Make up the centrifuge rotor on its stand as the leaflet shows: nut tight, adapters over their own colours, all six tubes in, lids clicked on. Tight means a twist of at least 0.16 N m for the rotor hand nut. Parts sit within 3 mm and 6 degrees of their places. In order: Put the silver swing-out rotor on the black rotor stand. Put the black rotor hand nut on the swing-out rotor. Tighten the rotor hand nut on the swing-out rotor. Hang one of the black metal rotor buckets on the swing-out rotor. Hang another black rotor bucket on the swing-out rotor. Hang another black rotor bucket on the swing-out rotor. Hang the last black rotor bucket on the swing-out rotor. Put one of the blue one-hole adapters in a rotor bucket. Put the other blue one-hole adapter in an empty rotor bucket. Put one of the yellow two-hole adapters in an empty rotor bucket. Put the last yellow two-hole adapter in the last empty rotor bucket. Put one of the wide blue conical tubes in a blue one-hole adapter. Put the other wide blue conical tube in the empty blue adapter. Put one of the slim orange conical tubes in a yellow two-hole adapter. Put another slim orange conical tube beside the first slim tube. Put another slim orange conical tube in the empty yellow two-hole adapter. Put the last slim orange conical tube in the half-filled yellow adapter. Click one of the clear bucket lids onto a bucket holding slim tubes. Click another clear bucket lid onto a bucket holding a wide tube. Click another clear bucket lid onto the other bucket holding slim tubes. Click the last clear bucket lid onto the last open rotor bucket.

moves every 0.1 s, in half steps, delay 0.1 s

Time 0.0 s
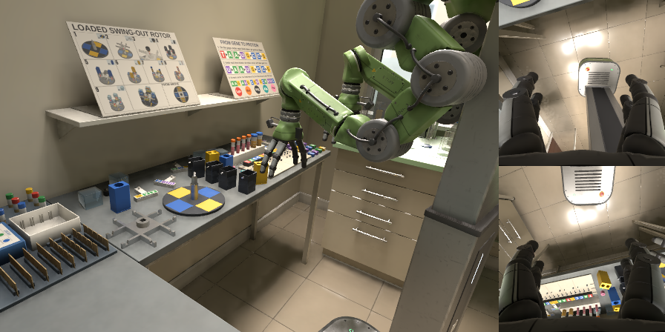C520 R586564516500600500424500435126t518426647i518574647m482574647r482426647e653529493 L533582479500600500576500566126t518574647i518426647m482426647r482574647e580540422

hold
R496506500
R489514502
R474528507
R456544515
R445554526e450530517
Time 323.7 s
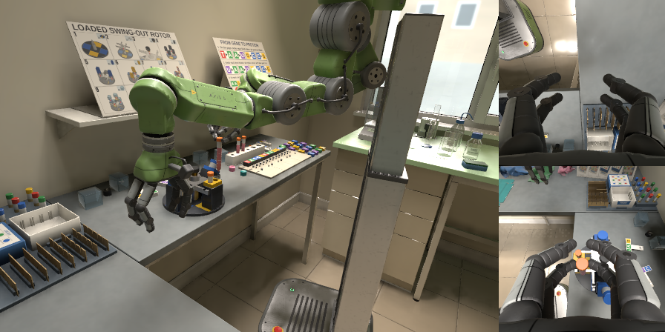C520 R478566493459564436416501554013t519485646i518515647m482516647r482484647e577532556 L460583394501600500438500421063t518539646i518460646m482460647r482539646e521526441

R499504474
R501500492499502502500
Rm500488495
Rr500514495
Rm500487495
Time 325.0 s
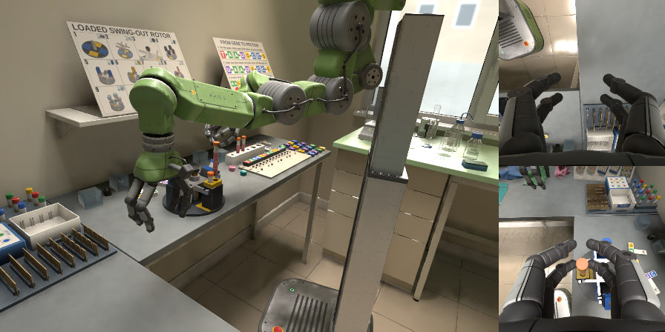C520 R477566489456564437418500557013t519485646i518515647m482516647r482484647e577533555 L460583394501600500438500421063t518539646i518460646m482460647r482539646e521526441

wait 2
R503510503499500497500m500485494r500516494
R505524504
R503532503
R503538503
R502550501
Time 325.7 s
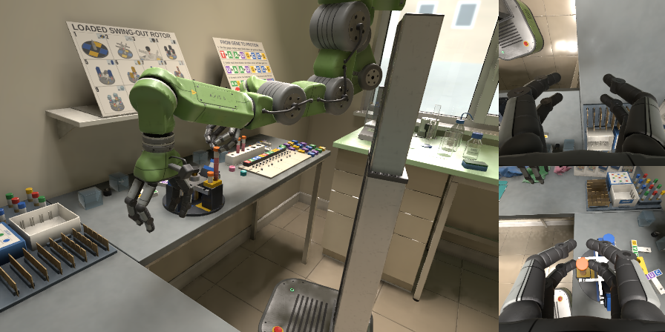C520 R477573489457564436418501557013t519485646i518515647m482516647r482484647e577535555 L460583394500600500438500421063t518539646i518460646m482460647r482539646e521526441

R504562501
R504566501m500484494r500517494
R503560503
R504546501r500517493
R502528501
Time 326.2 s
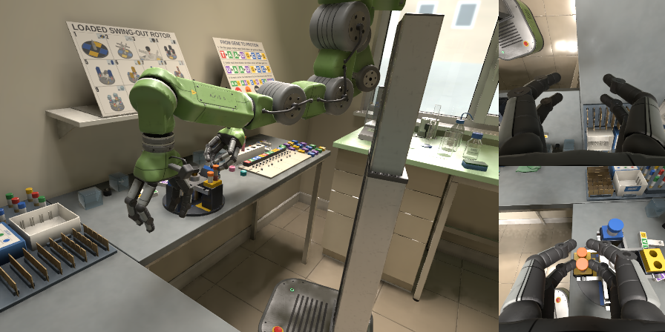C520 R477589489457564436418501557013t519485646i518515647m482516647r482484647e576539555 L460583394500600500438500421063t518539646i518460646m482460647r482539646e521526441

R504512501
Rm500483494r500517493
hold
hold
R502500501m500483493r500518492
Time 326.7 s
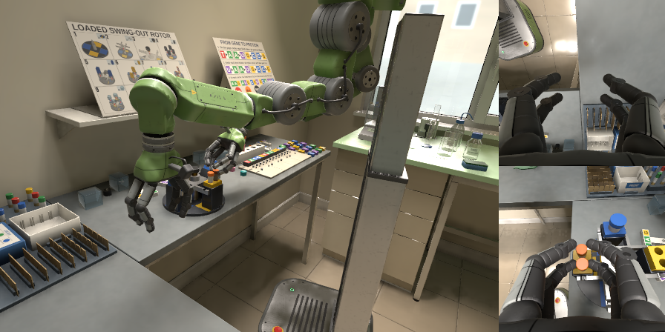C520 R477591489457564436418501557013t519485646i518515647m482516647r482484647e576540555 L460583394500600500438500421063t518539646i518460646m482460647r482539646e521526441

Rt500494500i500506500m500489494r500512493
Rt500493500i500507500m500491494r500509494
Rm500492495r500508494
Rm500493496r500507496
Rm500494497r500506496
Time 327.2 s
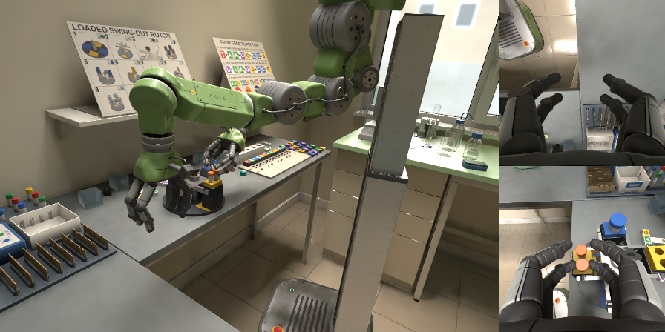C520 R477591489457564436418501557026t519478647i518521647m482516645r482484644e576540555 L460583394501600500438500421063t518539646i518460646m482460647r482539646e521526441

Rm500495497r500505497
Rm500496498r500504498
Rm500497499r500504499
Rm500498500r500503500
Rm500499500r500502500
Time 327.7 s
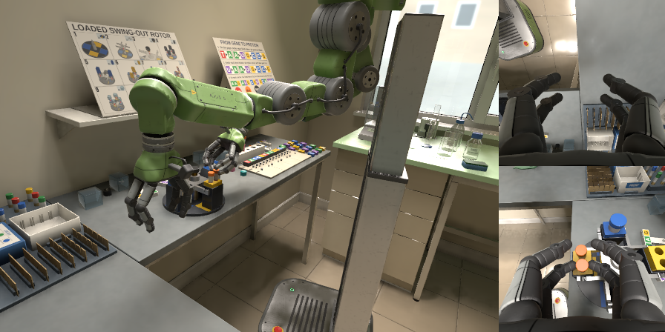C520 R477591489457564436418501557027t519478647i518521647m482517645r482483644e576540555 L460583394501600500438500421063t518539646i518460646m482460647r482539646e522526441

R504492501m500499500r500501500
R504482501m500500501r500500501
R502470501m500501501r500499501
R502458501m500501501r500499501
R502456501m500502501r500498501
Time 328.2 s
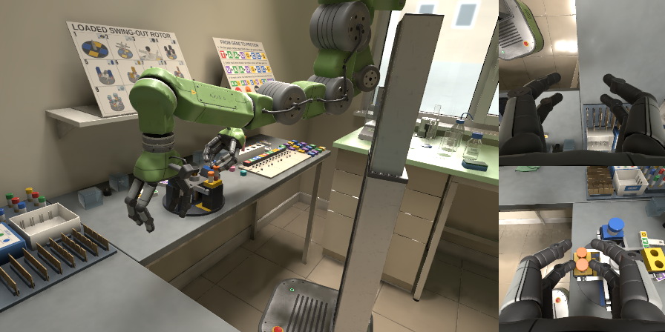C520 R477585489457564436418501557027t519478647i518521647m482518646r482482646e577538555 L460583394501600500438500421063t518539646i518460646m482460647r482539646e521526441

R502468501m500503501r500497501
R502482501r500497501
hold
hold
Rr500499500
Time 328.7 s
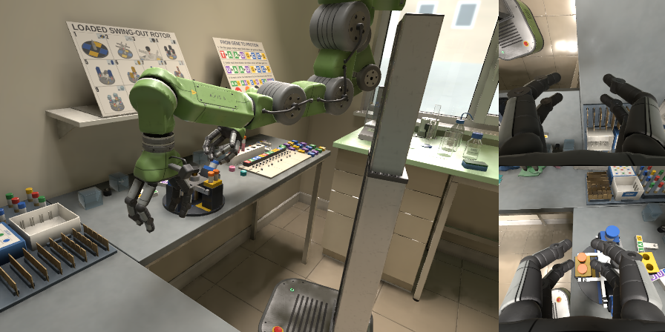C520 R477581489457564436418501557027t519478647i518521647m482521647r482479647e577537555 L460583394501600500438500421063t518539646i518460646m482460647r482539646e521526441

hold
B500503498
B500510493
B500520486
R501500496 B500531479
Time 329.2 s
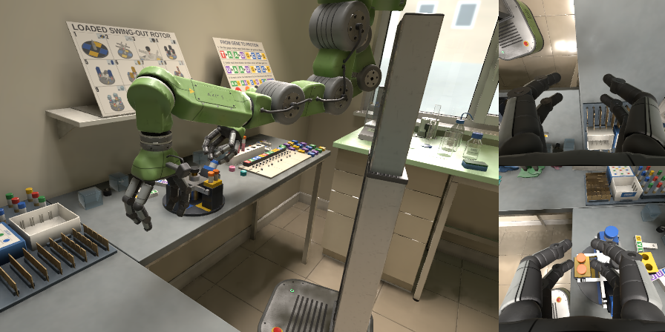C520 R476580489456564437419501558027t519478647i518521647m482521647r482478647e576537552 L457582394500600499437500423063t518539646i518460646m482460647r482539646e519526438

B500540473
B501547468
B501552465
B501553463
B501552464
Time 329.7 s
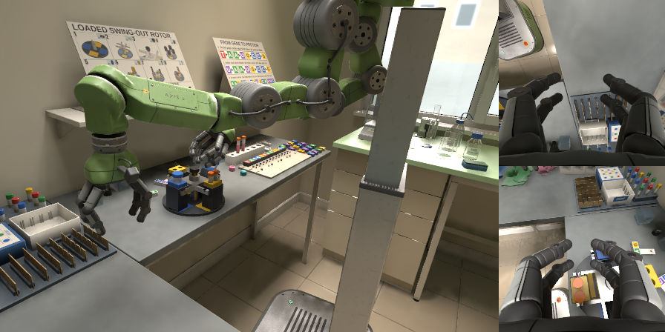C520 R464581478449564443426501568027t519478647i518521647m482521647r482478647e572537530 L434583386500600500428500431063t518539646i518460646m482460647r482539646e501526424

B501548466
B501543470
B501535475
B500527482
B500516489
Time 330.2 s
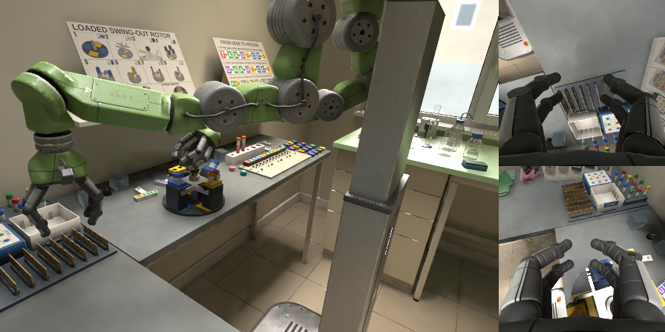C520 R454581471443564449434501575027t519478647i518521647m482521647r482478647e567537512 L414583383501600500421500439063t518539646i518460646m482460647r482539646e485526414

hold
hold
R510498519t500499500i500501500m500502500r500499500e499488502 B500500500
R512500535t500497500i500504500m500504500r500497500e505488504
R516502558e514496508
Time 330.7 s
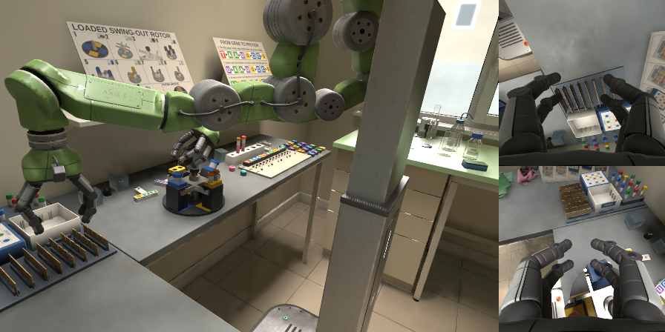C520 R454580476442564449434501575029t519477647i518522647m482523647r482477647e567535511 L413582385500600499420500439063t518539646i518460646m482460647r482539646e484525414

R522504582e520504510
R527500596
R530502604503500499500r500499500
R533502607
R531502607
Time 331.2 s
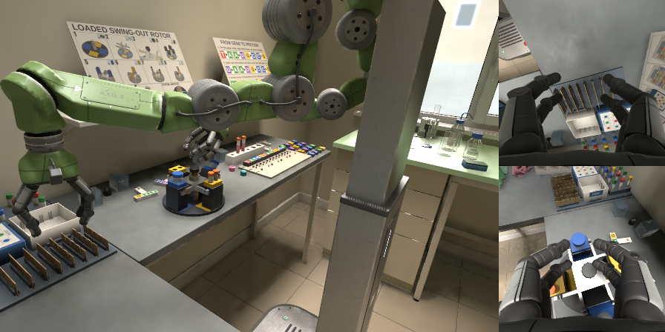C520 R461581500443565450434501575034t519475647i518525647m482525647r482475647e572536514 L413583384500600500420500439063t518539646i518460646m482460647r482539646e484525413

R530502604
R531504602501500498500
R531504602503500497500
R530502604503500497500
R533502603503500497500
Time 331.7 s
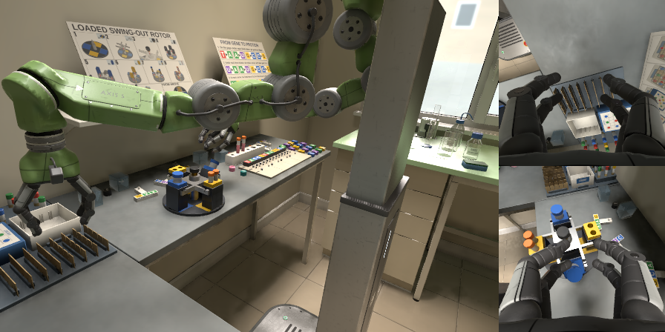C520 R469582528443566450434501575034t519475647i518525647m482525647r482475647e569535519 L413583383500600500420500439063t518539646i518460646m482460647r482539646e484525413

R536504604503502497500
R537502603504506495500
R537502603504510495500
R539500599504518495500
R541500598503524497500
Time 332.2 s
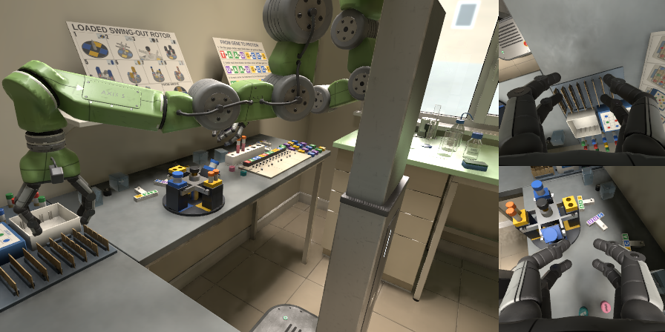C520 R478583556442569456440501580034t519475647i518525647m482525647r482475647e567534526 L413583384500600500420500439063t518539646i518460646m482460647r482539646e484525413

R543500598503530497500
R543500598504534495500
R544500597504534495500
R546502597502536494500
R546502597502538494500
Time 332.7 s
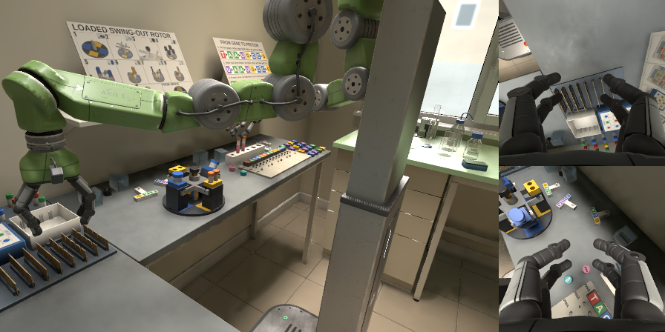C520 R489584582434571476466501594034t519475647i518525647m482525647r482475647e569533531 L413583384500600500420500439063t518539646i518460646m482460647r482539646e484525413

R545502595502536494500
R545502595503536493500
R545504593503536493500
R541504582502532494500
R535502570501528496500
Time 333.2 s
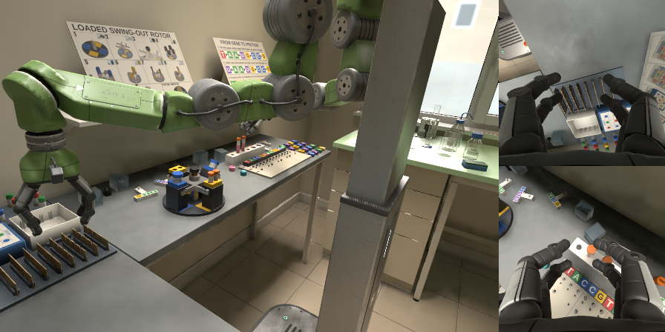C520 R501585608434575498497501600034t519475647i518525647m482525647r482475647e570533537 L413582384500600500420500439063t518539646i518460646m482460647r482539646e484525413

R525500551501520496500
R517500533501512496500
hold
R504500501
R503498499502502501500
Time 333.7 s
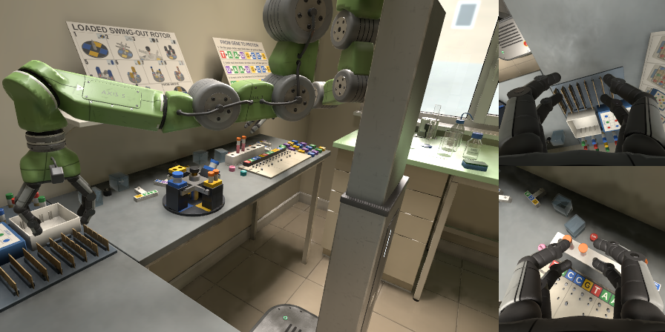C520 R505585615436577505508500600034t519475647i518525647m482525647r482475647e570532540 L413582384500600500420500439063t518539646i518460646m482460647r482539646e484525413

hold
hold
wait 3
R501500498
hold
hold
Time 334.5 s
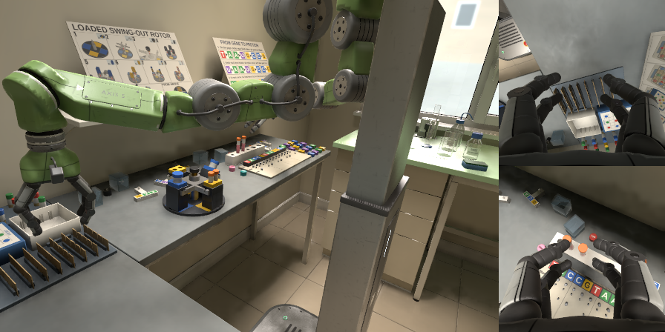C520 R504585615436576506508500600034t519475647i518525647m482525647r482475647e570533539 L413582384500600500420500439063t518539646i518460646m482460647r482539646e484525413

hold
R490510503
R479520505
R470534505498498499500
R466540504
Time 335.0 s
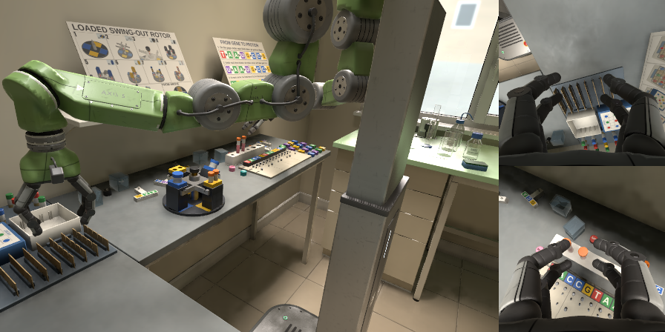C520 R500590616436577505508501600034t519475647i518525647m482525647r482475647e568534542 L413582384500600500420500439063t518539646i518460646m482460647r482539646e484525413

R471534502
R483522500
R494510500
hold
hold
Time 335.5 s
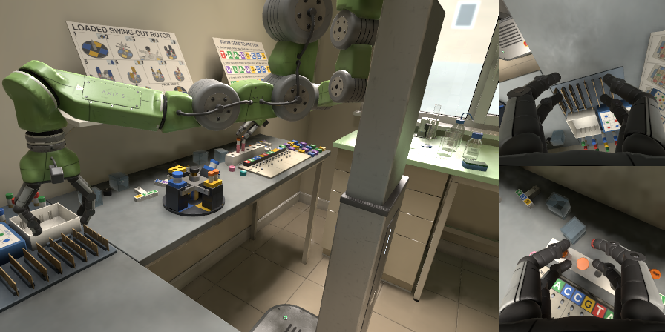C520 R495595617436577504507501600034t519475647i518525647m482525647r482475647e566535544 L413582384500600500420500439063t518539646i518460646m482460647r482539646e484525413

hold
hold
Rt500505500i500494500m500495500r500506500
Rt500510500i500489500
Rt500505500i500495500m500495500
Rt500505500i500494500m500495500r500506500
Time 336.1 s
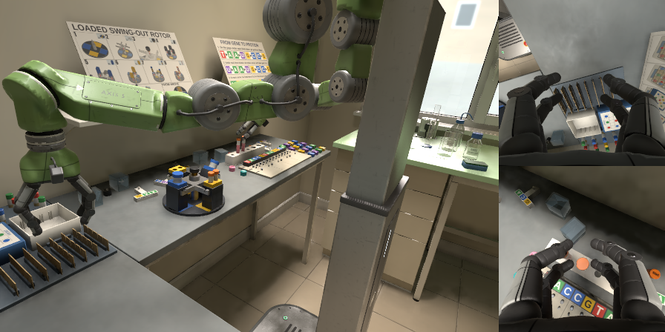C520 R495595617436577504507501600019t519483647i518518647m482521647r482480647e566535544 L413582384500600500420500439063t518539646i518460646m482460647r482539646e484525413

Rm500495500r500505500
Ri500496499m500497499r500503499
Rt500506498i500491497m500491497r500509497
Rt500510496i500485494m500485494r500515494
Rt500511495i500484493m500482493r500518493
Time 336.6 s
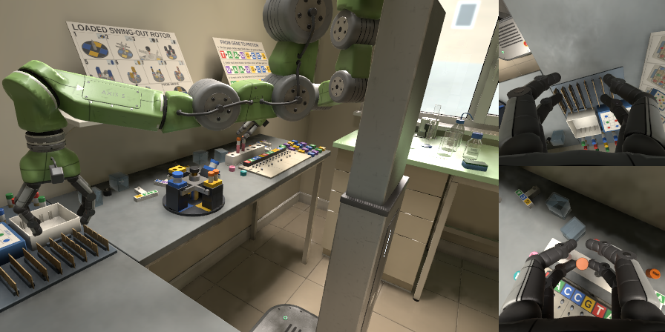C520 R495595616436577504507501600003t519489645i518509644m482517646r482484646e566535544 L413582384500600500420500439063t518539646i518460646m482460647r482539646e484525413

Rt500496501i500506502m500498500r500501500
Rt500493503
R503498499m500497501
Rm500496500r500503500
hold
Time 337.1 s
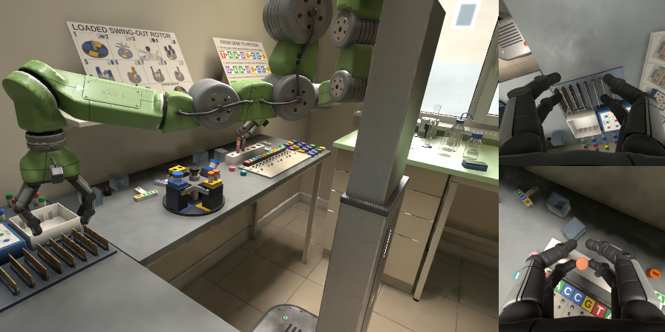C520 R495595616436577504507501600013t519485646i518514646m482517648r482483647e566535544 L413582384500600500420500439063t518539646i518460646m482460647r482539646e484525413

R503494499m500495499r500504499
R503484499
R503476499m500495498r500505498
R503472499r500506498
R503472497m500495498
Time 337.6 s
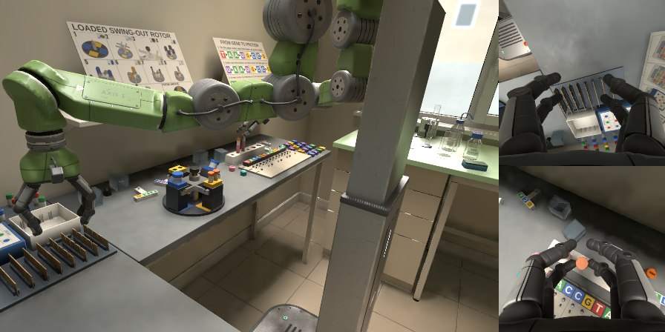C520 R496591616436577504508501600013t519485647i518515646m482516647r482483647e566534543 L413582384500600500420500439063t518539646i518460646m482460647r482539646e484525413

R503468497m500494498r500507498
R503470497
R504470495
R506468491m500493497r500508497
R507464488
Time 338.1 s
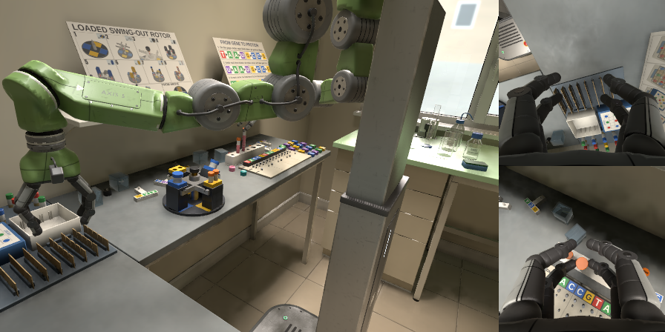C520 R496583615436577505508500600013t519485647i518515646m482516647r482483647e567531541 L413582384500600500420500439063t518539646i518460646m482460647r482539646e484525413

R510454474
R514442452500498500500r500508497
R505444431500492500500m500492497r500509497e516504453 Le500498500
R484454414500484500500
R465468407500476500500m500491497
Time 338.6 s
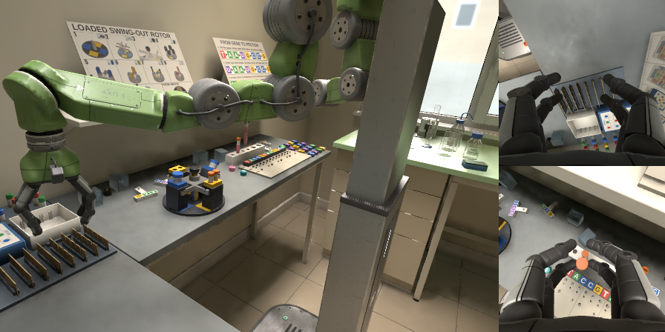C520 R496570600436577502502500600013t519485647i518515646m482517647r482484647e570530531 L413583384500600500420500439063t518539646i518460646m482460647r482539646e484525413

R453478406497472501500r500509497
R446486408497472501500
R442490411498470499500m500490497r500510497
R442492411500470500500
R442490411499474502500
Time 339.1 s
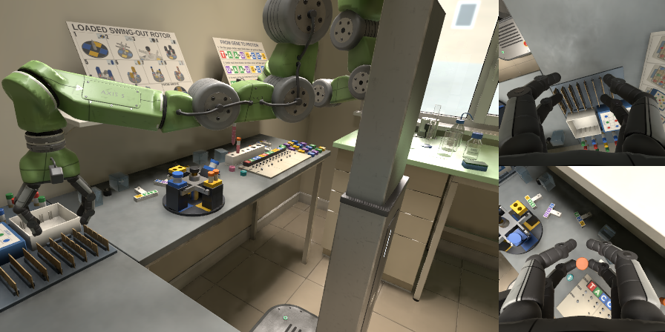C520 R481565576438577486477500597013t519485647i518515646m482516647r482484647e569529526 L413583384500600500420500439063t518539646i518460646m482460647r482539646e484525413

R443492409497478501500r500511496
R441492410497484501500m500489496
R441492410499490502500
R442494411499498502500
R445494410499508502500m500488496
